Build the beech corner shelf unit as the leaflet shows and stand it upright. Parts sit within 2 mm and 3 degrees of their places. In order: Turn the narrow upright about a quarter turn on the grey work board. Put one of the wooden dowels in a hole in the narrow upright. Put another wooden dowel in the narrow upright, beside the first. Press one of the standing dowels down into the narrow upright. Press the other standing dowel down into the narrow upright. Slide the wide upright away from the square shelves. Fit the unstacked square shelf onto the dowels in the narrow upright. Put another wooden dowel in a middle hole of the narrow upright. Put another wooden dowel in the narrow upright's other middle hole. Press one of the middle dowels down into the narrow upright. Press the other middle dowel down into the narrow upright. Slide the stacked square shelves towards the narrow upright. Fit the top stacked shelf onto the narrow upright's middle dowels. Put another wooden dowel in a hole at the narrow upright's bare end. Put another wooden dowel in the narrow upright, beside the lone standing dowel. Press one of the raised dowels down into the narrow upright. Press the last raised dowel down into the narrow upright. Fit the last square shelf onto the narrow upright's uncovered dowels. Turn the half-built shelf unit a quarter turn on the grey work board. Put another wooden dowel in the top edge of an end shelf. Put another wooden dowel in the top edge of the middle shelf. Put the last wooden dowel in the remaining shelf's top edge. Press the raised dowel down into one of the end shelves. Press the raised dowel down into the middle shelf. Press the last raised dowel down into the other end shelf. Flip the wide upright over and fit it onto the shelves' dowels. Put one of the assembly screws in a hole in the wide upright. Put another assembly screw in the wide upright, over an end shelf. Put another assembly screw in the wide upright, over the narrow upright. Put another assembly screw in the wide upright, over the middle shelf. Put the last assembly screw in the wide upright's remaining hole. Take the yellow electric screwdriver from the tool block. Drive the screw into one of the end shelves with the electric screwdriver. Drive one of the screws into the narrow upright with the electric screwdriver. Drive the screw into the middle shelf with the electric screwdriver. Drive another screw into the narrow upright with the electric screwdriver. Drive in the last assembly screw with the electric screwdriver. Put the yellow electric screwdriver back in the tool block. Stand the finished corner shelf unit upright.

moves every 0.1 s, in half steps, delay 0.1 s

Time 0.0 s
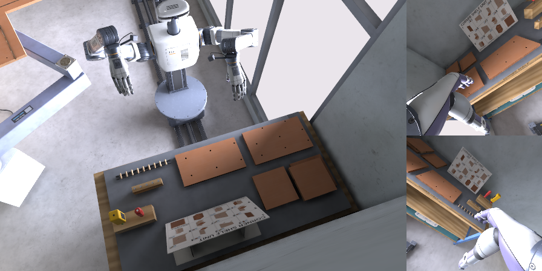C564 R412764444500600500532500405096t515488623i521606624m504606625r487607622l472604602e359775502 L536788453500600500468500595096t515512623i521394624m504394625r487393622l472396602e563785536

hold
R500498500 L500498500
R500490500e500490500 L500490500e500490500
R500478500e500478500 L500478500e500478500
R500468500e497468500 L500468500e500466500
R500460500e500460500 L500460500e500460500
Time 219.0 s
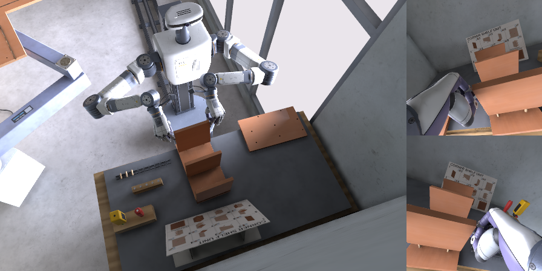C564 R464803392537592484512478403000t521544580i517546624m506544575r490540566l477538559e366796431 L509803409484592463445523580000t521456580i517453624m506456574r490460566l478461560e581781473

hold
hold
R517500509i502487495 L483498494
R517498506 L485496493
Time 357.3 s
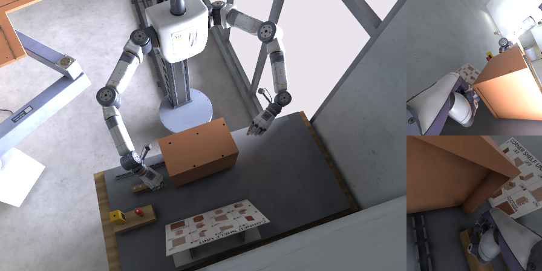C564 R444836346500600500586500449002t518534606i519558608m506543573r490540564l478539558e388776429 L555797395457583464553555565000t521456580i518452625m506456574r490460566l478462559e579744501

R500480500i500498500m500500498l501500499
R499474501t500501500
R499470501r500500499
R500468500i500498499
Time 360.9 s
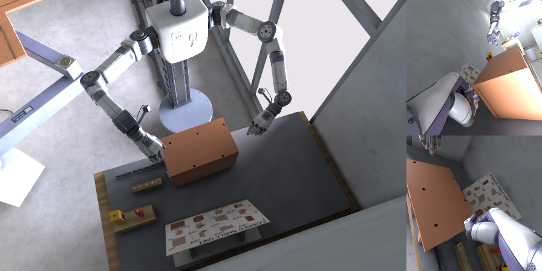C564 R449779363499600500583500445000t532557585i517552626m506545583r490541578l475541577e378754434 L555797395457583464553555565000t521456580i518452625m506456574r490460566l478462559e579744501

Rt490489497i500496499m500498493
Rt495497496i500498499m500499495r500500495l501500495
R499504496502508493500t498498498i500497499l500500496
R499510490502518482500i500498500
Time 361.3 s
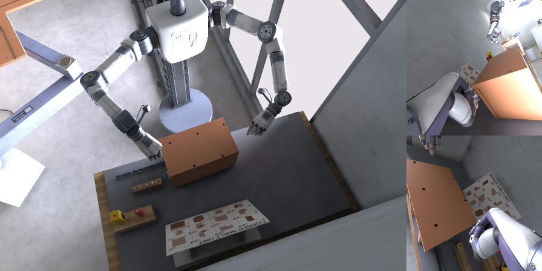C564 R449779363501600500582499443000t522546582i517549625m506543575r490540567l478538561e378755434 L555797395457583464553555565000t521456580i518452625m506456574r490460566l477462559e579744501

R496520484503532469500t499498499
R495528477505544456500t499499499
R493536476505546453500
R496542479505542456500
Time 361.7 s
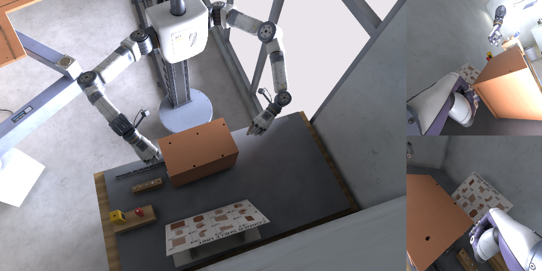C564 R450784358528596500561482423000t521544581i517547624m506543575r490540566l478538560e370761439 L555797395457583464553555565000t521456580i518452625m506456574r490460566l478462559e579744501

R502550487503530469500
R507558496
R511556503
R515544504500500500500
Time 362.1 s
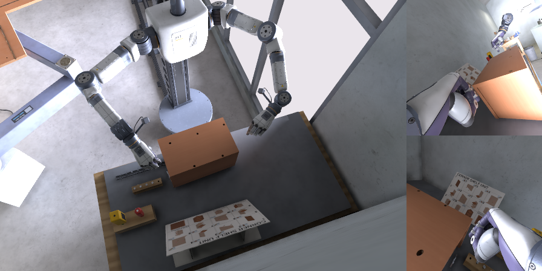C564 R451795357541591497547476415000t521544580i517547624m506543575r490540566l478538560e366765441 L555797395457583464553555565000t521456580i518452625m506456574r490460566l478462559e579744501

R521526507
R528510512e504496496
R532502513e507494493
R541500516e510494490
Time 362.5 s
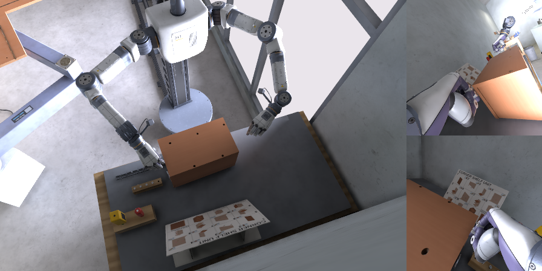C564 R454798358541591496546476415000t521544580i517546624m506543575r490540566l478538560e367765441 L555797395457583464553555565000t521456580i518452625m506456574r490460566l478462559e579744501

R549500519i500502501
R552500519
R539500515
Ri500503501
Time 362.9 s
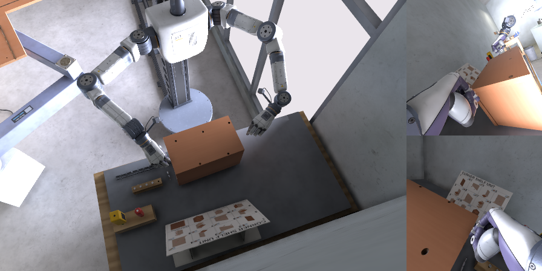C564 R462798361541591496546476415000t521544580i517547624m506543575r490540566l478538560e370765439 L555797395457583464553555565000t521456580i518452625m506456574r490460566l478462559e579744501

R501500501
R487498496
R473498490
R463496485i499500500
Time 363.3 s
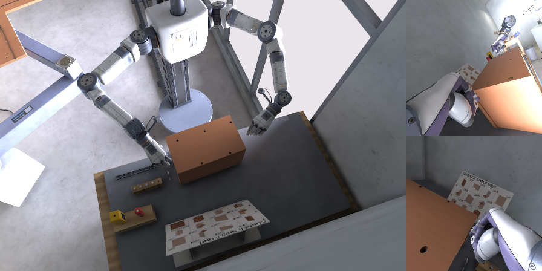C564 R460798361541591497547476415000t521544580i517549625m506543575r490540566l478538560e369765439 L556797395457583464553555565000t521456580i518452625m506456574r490460566l478462559e579744502

R456496484i500499500
R452494482
R465494487
hold
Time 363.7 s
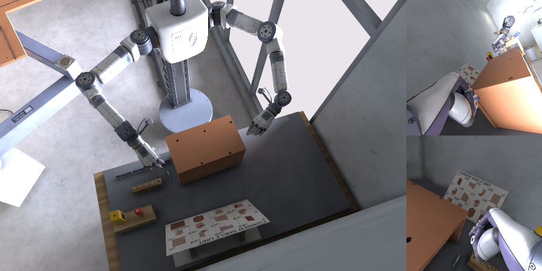C564 R452797357541591497547476415000t521544580i517548625m506543575r490540566l478538560e366765441 L555797395457583464553555565000t521456580i518452625m506456574r490460566l478462559e579744501

R499498499
hold
hold
hold
hold
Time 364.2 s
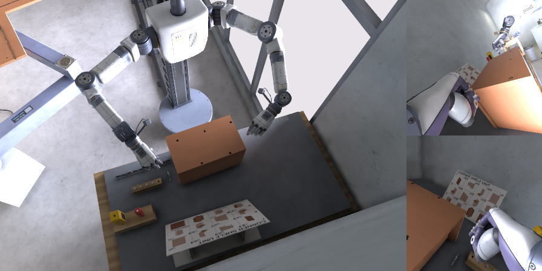C564 R451797357541591497547476415000t521544580i517548625m506543575r490540566l478538560e366765441 L555797395457583464553555565000t521456580i518452625m506456574r490460566l477462559e579744501

R500500500
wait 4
Rt500500501i499501500
Rt499500513i498513503
Rt497486535i497533504
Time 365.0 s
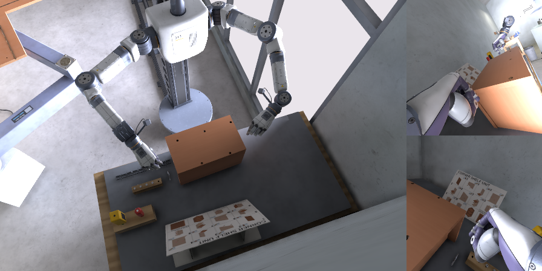C564 R451797357541591497547476415000t521544583i517551625m506543575r490540566l478538560e366765441 L555797395457583464553555565000t521456580i518452625m506456574r490460566l478462559e579744501

Rt495459542i498544501l501501500
Rt495447529i498540497
Rt497456510i501524496
Rt500480500i501515496
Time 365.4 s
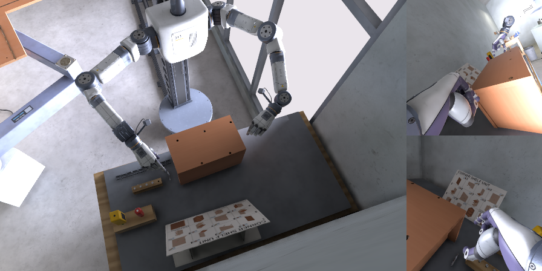C564 R451797357541591497547476415059t515496624i514598626m506543575r490540566l479539560e366765441 L555797395457583464553555565000t521456580i518452625m506456574r490460566l478462559e579744501

Rt500493499
Rt500497499i500505499
hold
Rt500506501i500492502 L501500501
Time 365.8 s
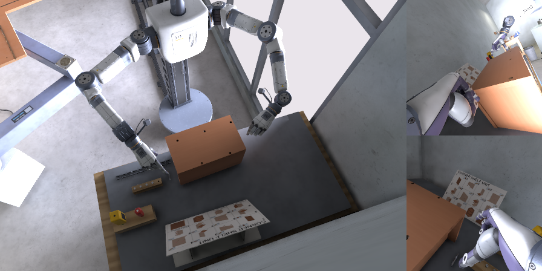C564 R451797357541591497547476415071t515489623i515606623m506543575r490540566l478539560e366765441 L555797395457583464553555565000t521456580i518452625m506456574r490460566l478462559e579744501

R494506500491492506500t500515500i500485501 L514500506
R486512503481480512500t500516497i500488501 L531500512e518514513
R477518502470468518500t500513494i500488493 L541500516e524518519
R472522505461458523500t500512487i500487484 L542500515e522520517
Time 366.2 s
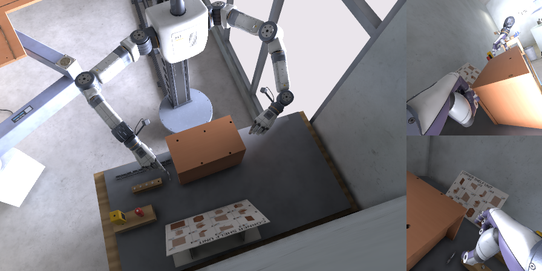C564 R448799357535593490559470425046t515506621i515590624m506543575r490540566l478539560e365766443 L560797397457583464553555565000t521456580i518452625m506456574r490460566l478462559e582746504

R469526505457454528500t501510486i501487483 L527500510e514514509
R466528505456454529500t501512489i501490489
R469532505457454528500t501512494i501490496
R474536508456452529500i501489500
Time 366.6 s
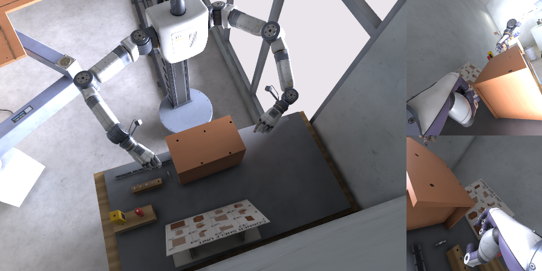C564 R441805357523593470585466459024t517520607i516574608m506543575r490540566l478539560e362769446 L564797399457583464553555565000t521456580i518452625m506456574r490460566l478462559e584748505

R487544510456452529500t500506499i500497499
R501552513457454528500t500501499i500499499m500500498r500501499l500500499
R508556514457454528500t501503500i501496500m500501500l501500500
R508558514456452529500t500496500i501496500e503510497
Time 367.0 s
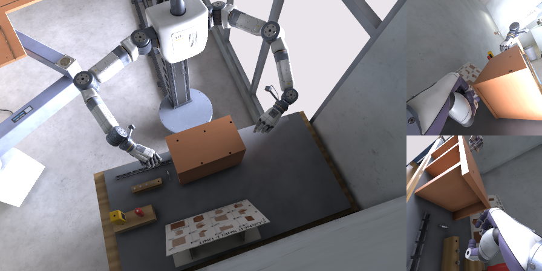C564 R440815359519584449597477499016t517525606i517569607m506543574r490540566l478539559e361772447 L564797399457583464553555565000t521456580i518452625m506456574r490460566l478462559e584748505

R511562511457454528500t500500499i501493499m500500498r500500498l501500498
R518564510461458526500t500503500i500498500m501500500r500500501l500499500
R535564508473470518500t501504500l500500501
R550556499486486508500t501504501m500500502r500500501l500500501
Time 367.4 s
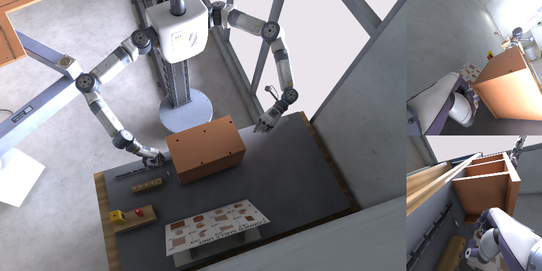C564 R444827361523571434595498531012t517527606i518564607m507544574r490540566l479539559e363776446 L564797399457583464553555565000t521456580i518452625m506456574r490460566l477462559e584748505

R555554497t500500499i500498500m500500501
R550550494t500503498i501495498m500500498r500500498l500500498
R536544491t500500499i500499500m499500500r500499500l501500500
R519540488t500501501i500502501m499500500r500500501l500500501
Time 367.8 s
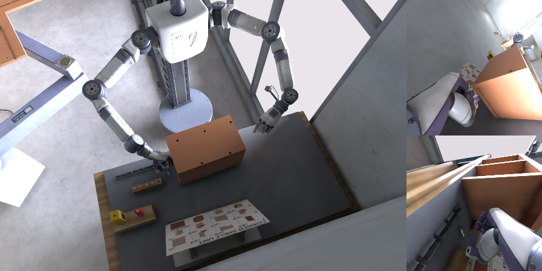C564 R455838359523571433594500533008t518529605i518561607m506544573r490540565l479539559e370782441 L564797399457583464553555565000t521456580i518452625m506456574r490460566l478462559e584748505

R506526492500500500500i499503501m500500501r500500501l500500501
hold
hold
hold
